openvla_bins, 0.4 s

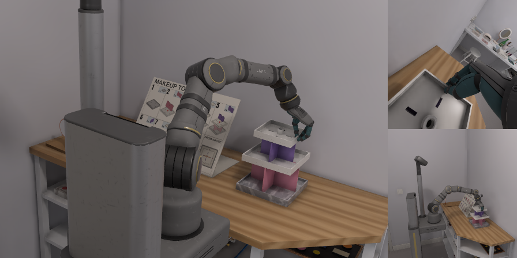R 346 25 1469, -7 80 59, 82 38 -42, 0, tips 13 31 104, 17 40 105, 3 41 105. Base. Camera 736, 6 -93 -36

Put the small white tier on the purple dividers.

128 129 128 128 129 128 1 128 128 128 128 128 128 128 128 128 128 128 128
